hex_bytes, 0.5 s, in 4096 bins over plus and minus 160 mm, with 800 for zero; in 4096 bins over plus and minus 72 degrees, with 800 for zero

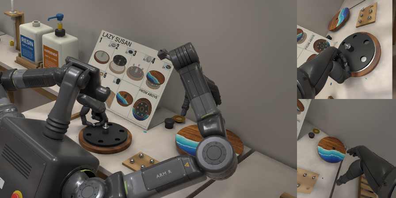R 198 645 1250, 0 100 0, 73 0 69, 96, tips 15 -12 123, 21 106 124, 4 106 125, -13 107 122, -28 104 102. L -141 864 1458, 0 100 0, -100 0 1, 5, tips 18 -32 106, 18 -60 108, 7 -45 63, -11 -42 56, -22 -42 51. Camera 890, 3 45 89, 100 -7 0

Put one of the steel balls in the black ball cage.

80080080080080080000080080080080080080080080080080080080080080080080B7F9716800805801E5080286C8227EF78981D800800800800800800800800800
